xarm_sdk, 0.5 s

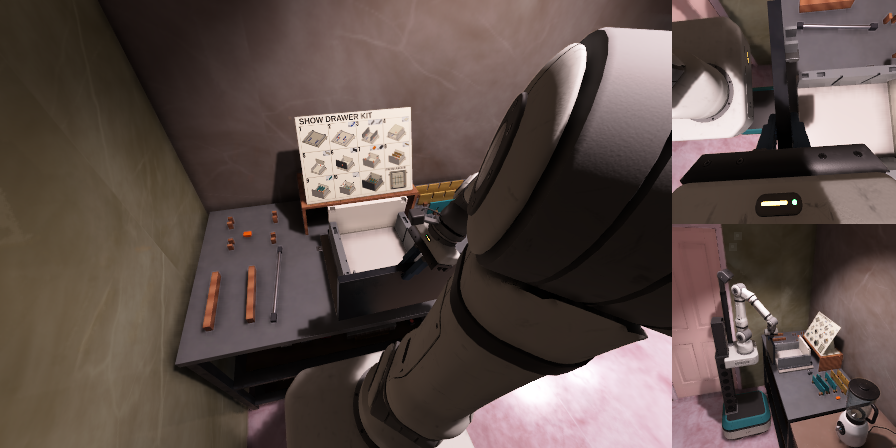R 282 -91 259, -1 46 -89, 100 1 -1, 18. Base. Camera 2 133 739, 68 -15 -71, -21 -98 0
arm.set_servo_cartesian([281.7, -90.7, 258.6, -179.5, -27.2, 90.5])
arm.set_gripper_position(138)
base.move(0.0, 0.0, 0.0)

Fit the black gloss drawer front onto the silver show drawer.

arm.set_servo_cartesian([302.6, -105.9, 220.6, -180.1, -27.1, 89.7])
arm.set_gripper_position(0)
base.move(0.1, 0.0, 0.0)
